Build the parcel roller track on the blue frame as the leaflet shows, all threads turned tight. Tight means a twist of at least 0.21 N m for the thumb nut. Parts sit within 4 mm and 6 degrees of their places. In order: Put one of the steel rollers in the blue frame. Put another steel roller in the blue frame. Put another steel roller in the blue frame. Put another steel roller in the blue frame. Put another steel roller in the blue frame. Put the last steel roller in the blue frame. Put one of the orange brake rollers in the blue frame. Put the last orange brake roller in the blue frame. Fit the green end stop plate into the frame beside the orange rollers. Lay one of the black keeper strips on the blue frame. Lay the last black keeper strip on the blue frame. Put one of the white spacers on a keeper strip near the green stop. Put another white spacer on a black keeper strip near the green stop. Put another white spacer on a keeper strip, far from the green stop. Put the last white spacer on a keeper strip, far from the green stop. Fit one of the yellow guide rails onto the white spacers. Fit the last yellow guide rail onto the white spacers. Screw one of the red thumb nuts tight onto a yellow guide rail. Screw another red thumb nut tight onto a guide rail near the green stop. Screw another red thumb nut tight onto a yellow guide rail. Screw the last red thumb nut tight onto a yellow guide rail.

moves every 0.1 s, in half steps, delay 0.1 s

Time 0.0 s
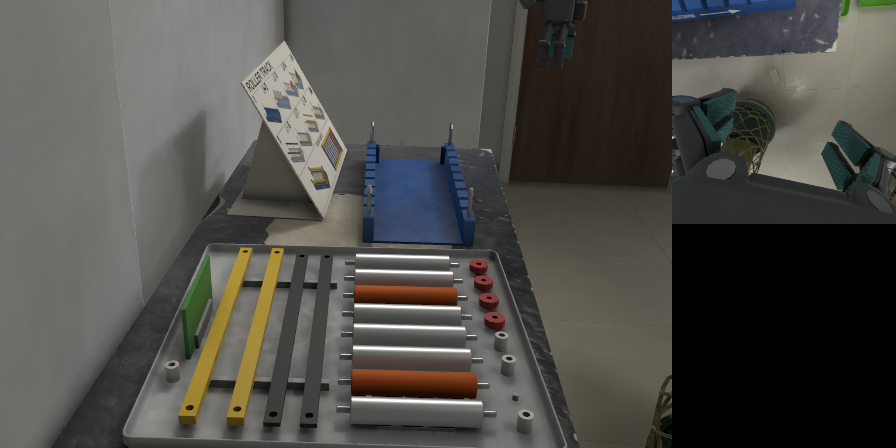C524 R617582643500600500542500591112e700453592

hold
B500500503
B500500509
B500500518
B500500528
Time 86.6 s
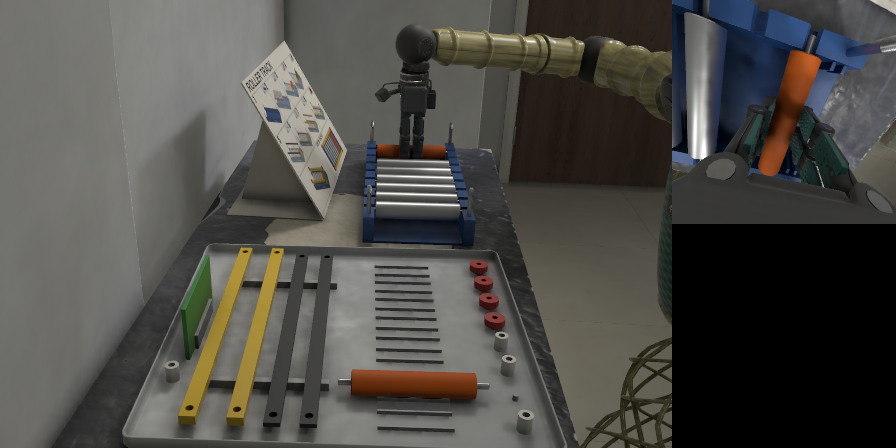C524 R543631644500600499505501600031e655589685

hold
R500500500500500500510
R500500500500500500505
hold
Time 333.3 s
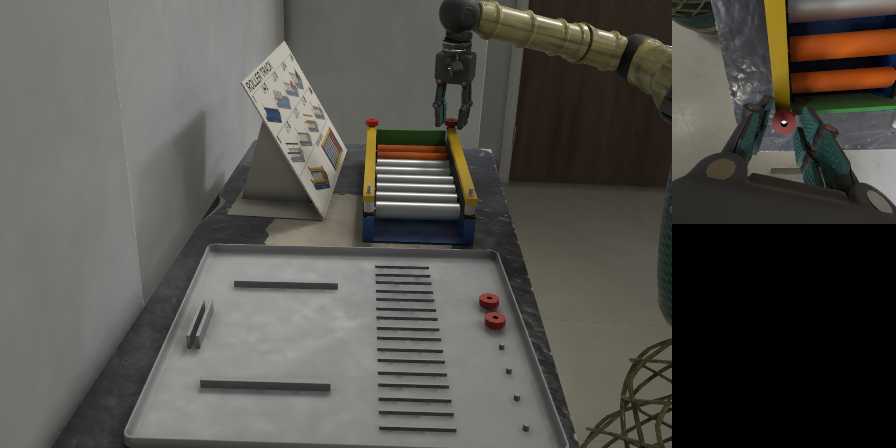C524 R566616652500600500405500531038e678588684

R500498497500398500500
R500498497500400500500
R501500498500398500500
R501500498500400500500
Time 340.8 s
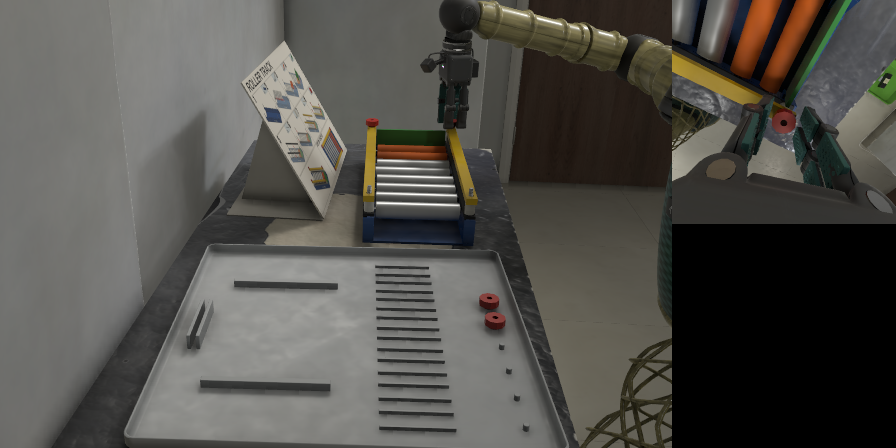C524 R566616652500600499476501597038e678588684

R498500499500400500500
R500500500500400500500
R501500498500398500500
R501498498500398500500
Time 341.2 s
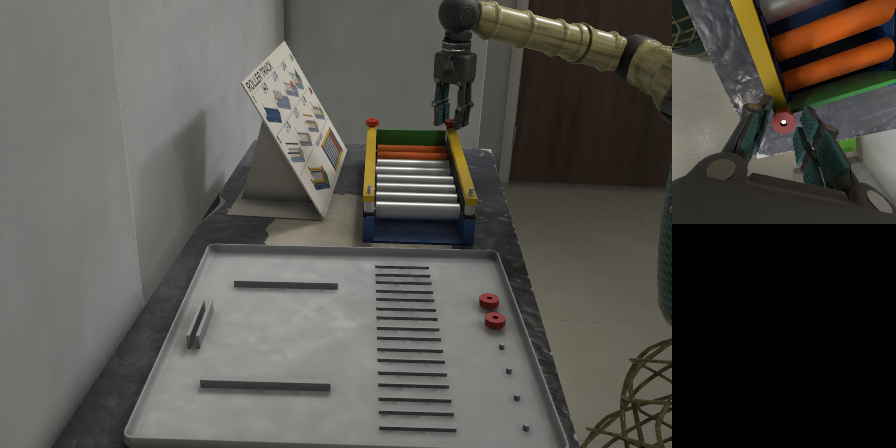C524 R566616652501600499415501553038e678588684

R500498497500400500500
R498500499500400500500
R500500500499400502500
R501498498499398502500
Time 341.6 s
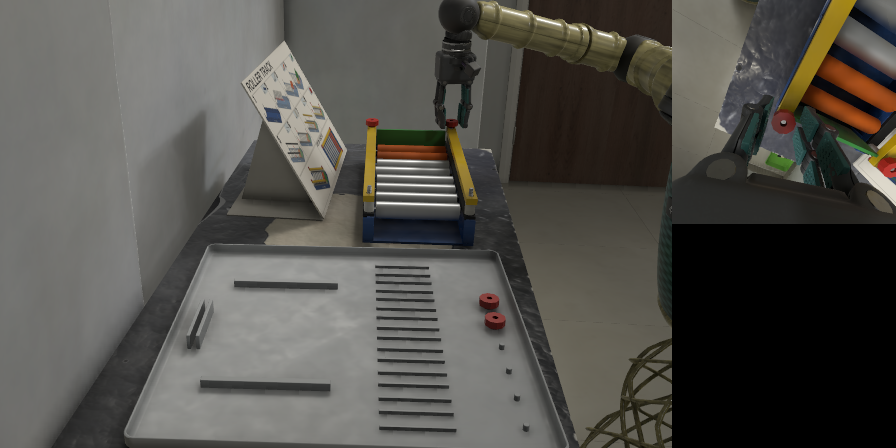C524 R566616652501600500402501479038e678588684

R501498498500398500500e500494500
R500498497500398500500
R500498497500400500500
R500498500500400500500
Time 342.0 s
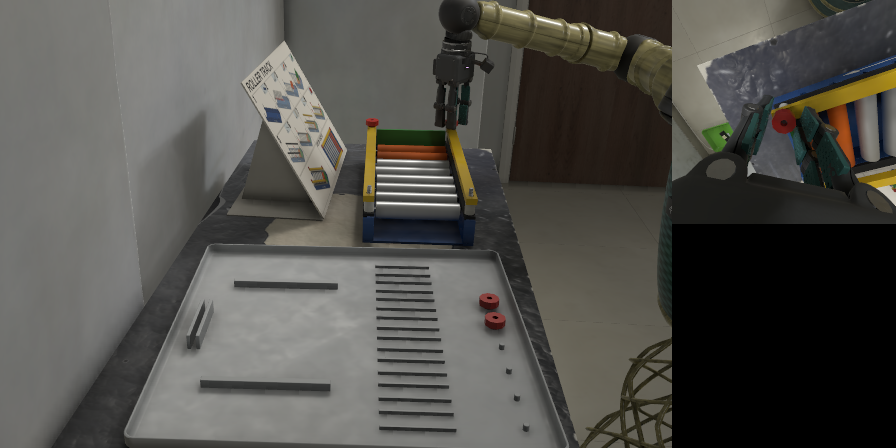C524 R566616652500600499444500417038e678588684

R500500500500408500500
R501500498500446500500
hold
R501498498500498500500
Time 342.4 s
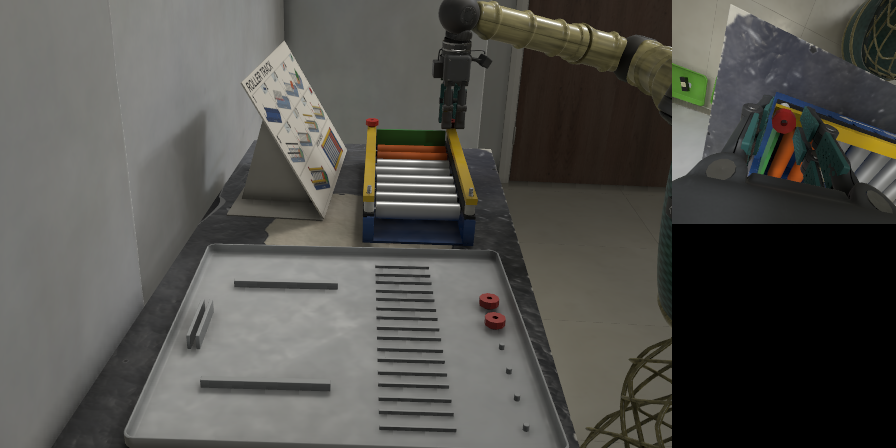C524 R566616652500600500503500400038e678588684

hold
hold
R498500499500500500462
hold
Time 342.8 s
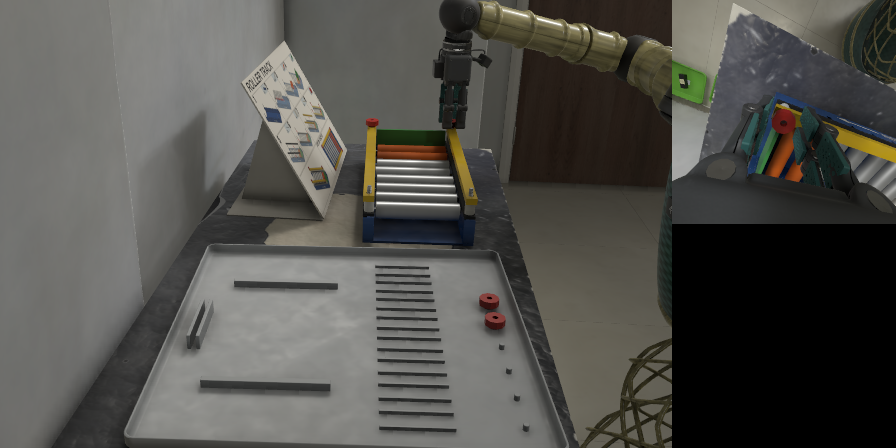C524 R566616652500600499504499400038e678588684

hold
hold
R501498498500510500500
R501498498500548500500
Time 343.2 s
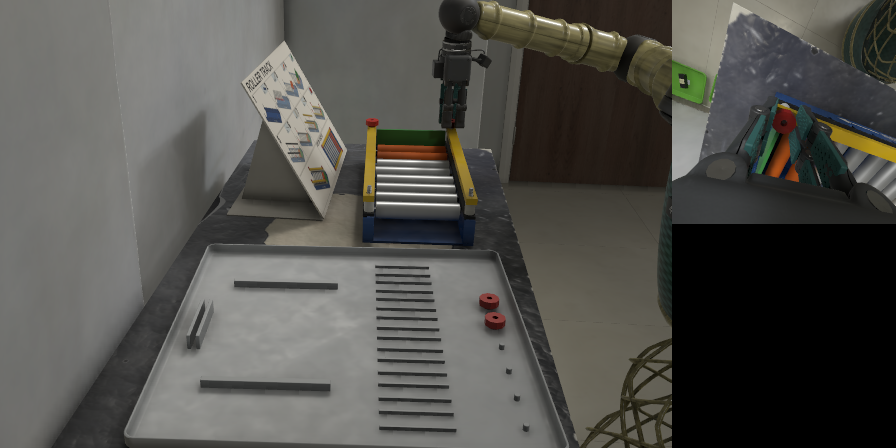C524 R566616652500600499503499400026e678588684

R501498498500584500500
R501498498500600500500
R500498497500600500500
R500498497501600498500
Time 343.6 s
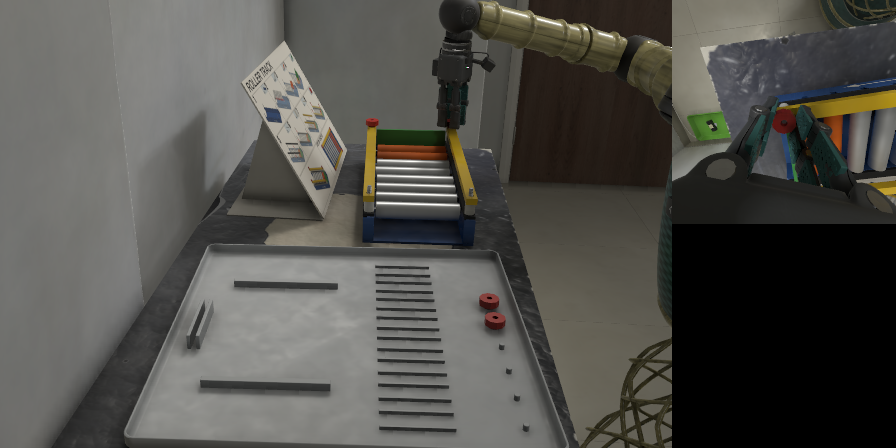C524 R566616652500600499444499417026e678588684

R500498497501602498500
R501498498502602501500
R501498498503600500500
R501498498501600498500
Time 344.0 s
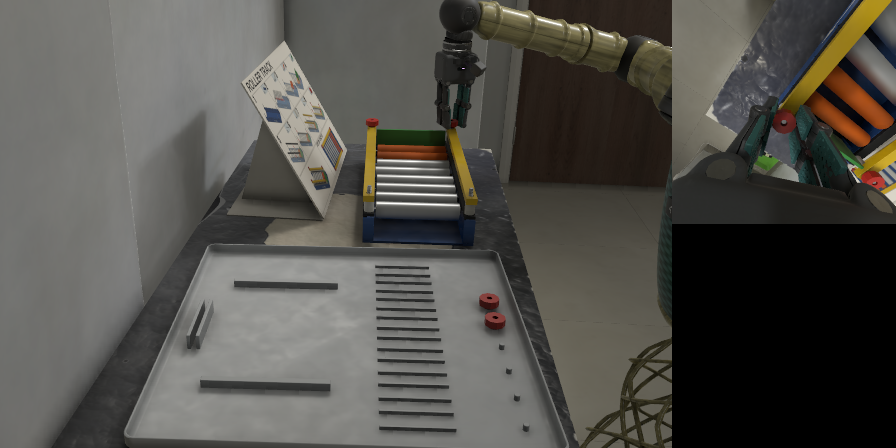C524 R566616652500600499402500479026e678588684

R500498497500600500500
R500498497500602500500
R501498498500602500500
R501498498500602500500
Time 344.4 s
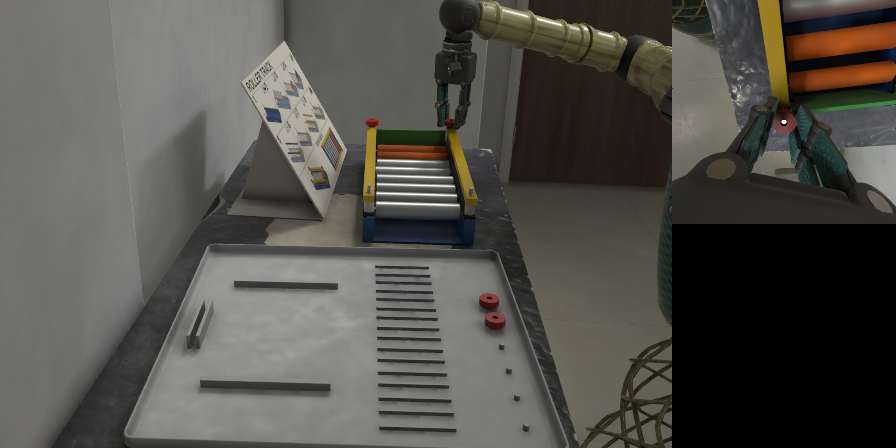C524 R566616652500600499415500553026e678588684

R501498498500600500500
R500498497500600500500
R500498497500602500500
R501498498500602500500e503490500
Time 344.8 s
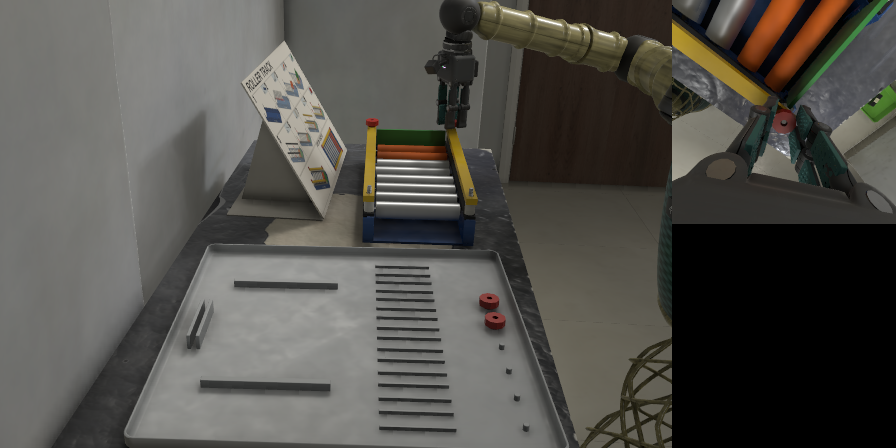C524 R566616652500600499476501597026e678588684

R501498498501600498500
R501498498501602498500
R500498497500602500500
R501498498500600500500
